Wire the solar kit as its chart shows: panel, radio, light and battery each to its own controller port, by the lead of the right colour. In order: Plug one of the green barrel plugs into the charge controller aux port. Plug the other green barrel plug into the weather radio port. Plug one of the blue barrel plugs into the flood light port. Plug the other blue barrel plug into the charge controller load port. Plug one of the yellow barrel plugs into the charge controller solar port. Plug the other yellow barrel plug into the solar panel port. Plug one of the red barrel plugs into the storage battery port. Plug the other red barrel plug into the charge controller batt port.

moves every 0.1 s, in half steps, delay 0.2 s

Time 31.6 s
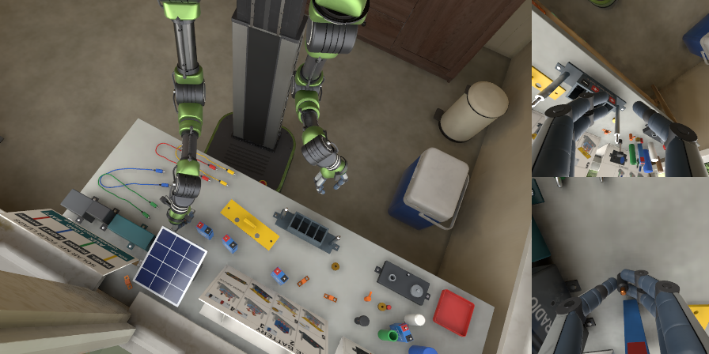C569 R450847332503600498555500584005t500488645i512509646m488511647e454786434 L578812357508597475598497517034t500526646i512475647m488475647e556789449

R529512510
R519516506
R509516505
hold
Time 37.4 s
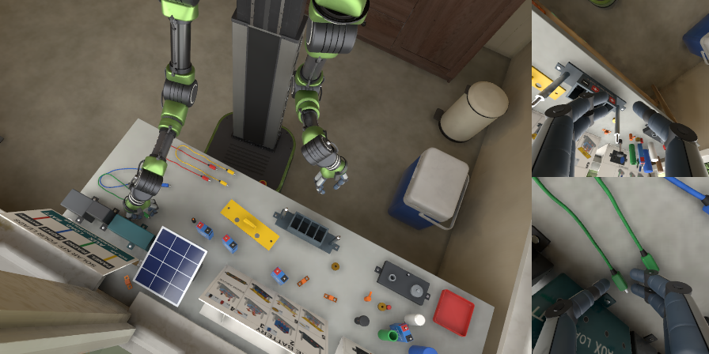C569 R410853339503600494588500548028t500477645i512522646m488521646e444786434 L578812357508596475598497517034t500526646i512475647m488475647e556789449

hold
Ri500501501
Ri500501501
hold
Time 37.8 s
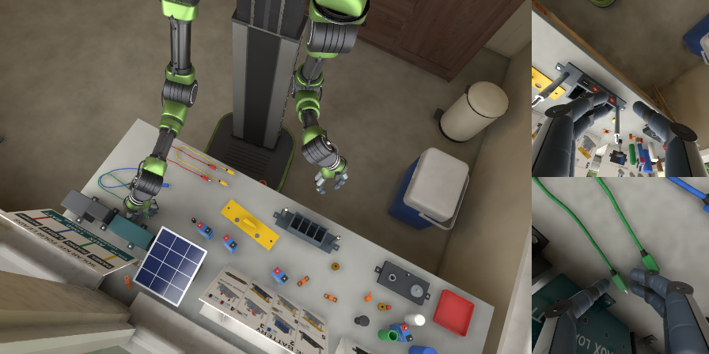C569 R410853339503600494588500548028t500477645i512522646m488522646e444786434 L578812357508597475598497517034t500526646i512475647m488475647e556789449

hold
R499502503500502500500t500498500i500503500m500503500
R499506503500504500500i500504500
hold
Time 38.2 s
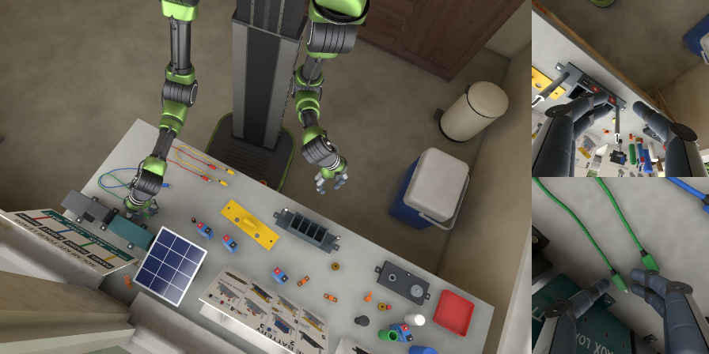C569 R410853339503600494588500548029t500476645i512522647m488522646e444786434 L578812357508596475598497517034t500526646i512475647m488475647e556789449

Ri500504501
hold
Ri500505502
Rt500504500i500498501m500495500
Ri500497501
hold
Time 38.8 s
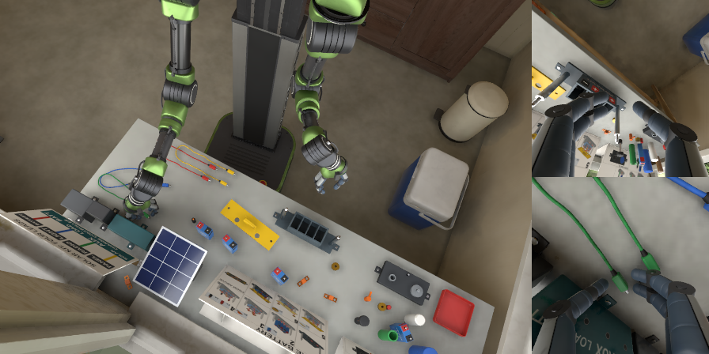C569 R410853339503600494589500546031t500476645i512523646m488524646e444786434 L578812357508596475598497517034t500526646i512475647m488475647e556789449

R499504503498500501500t500504500i500496500m500495500
Rt500504500m500495500
Ri500496500
Rt500504500m500495500
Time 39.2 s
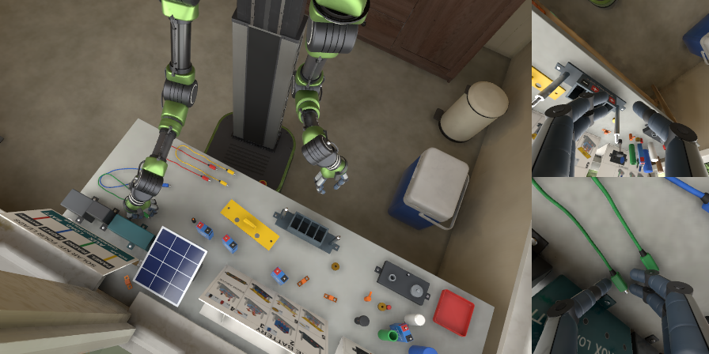C569 R410853340503600494589500546023t500480645i512522646m488518646e444786434 L578812357508596475598497517034t500526646i512475647m488475647e556789449

Rt500504500m500495500
Rt500501501i500496501m500499500
Rt500498501m500501500
Rt500508497i500495499m500493497
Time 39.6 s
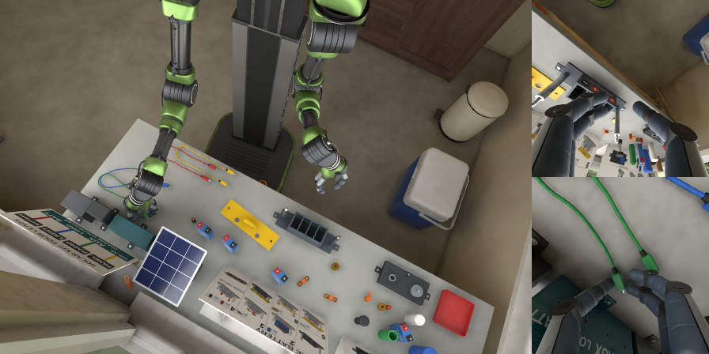C569 R410853339503600494589500546016t500484645i512520646m488514647e444786434 L578812357508596475598497517034t500526646i512475647m488475647e556789449

Rt500519491i500487495m500484494
Rt500525487i500481492m500479491
Rt500520490i500484494
Rt500518491m500480491
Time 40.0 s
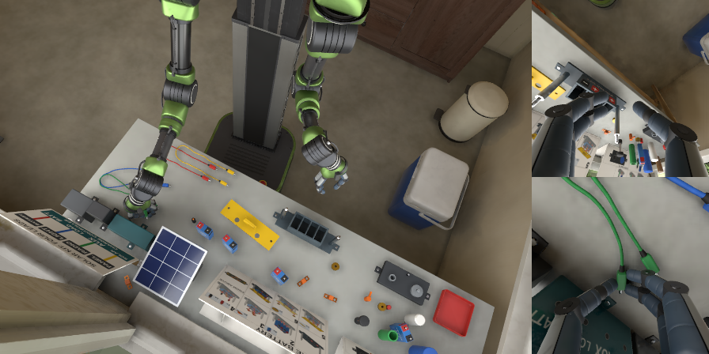C569 R410853339503600494589500546008t500489643i512515645m488512646e444786434 L578812357508597475598497517034t500526646i512475647m488475647e556789449

hold
hold
Rt500514494i500489497m500485494
Rt500505498i500496499m500495498
Rt500499500i500501500m500501500
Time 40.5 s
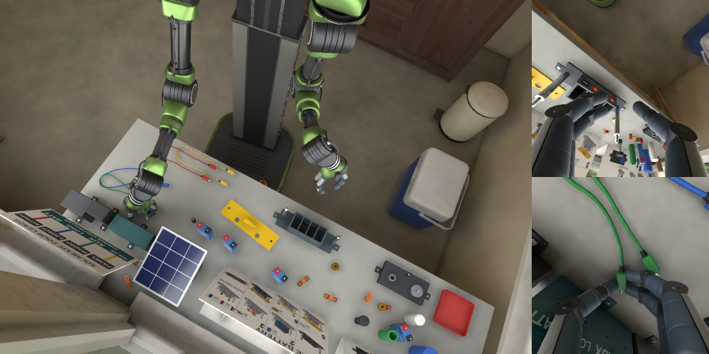C569 R410853340503600494589500546007t500489643i512515645m488512646e444786434 L578812357508596475598497517034t500526646i512475647m488475647e556789449

Rt500498500i500502500m500502500
Rt500497500i500504500m500503500
Rt500497500i500505501m500504500
Rt500493501i500508502m500508501
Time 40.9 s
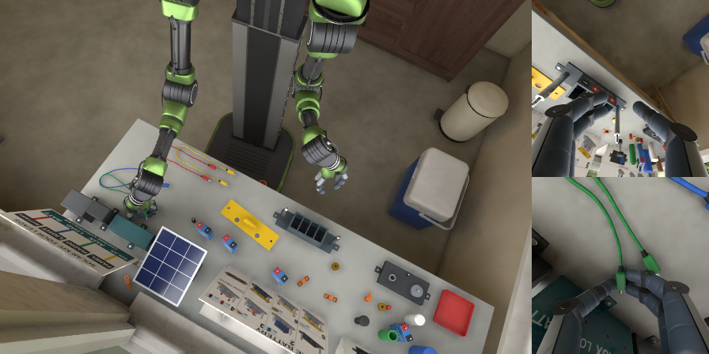C569 R410853339503600494589500546012t500486644i512516644m488514646e444786434 L578812357508597475598497517034t500526646i512475647m488475647e556789449

Rt500491501i500510502m500509500
Rt500492502i500511503m500509501
Rt500493502i500511503
Ri500511502m500501500
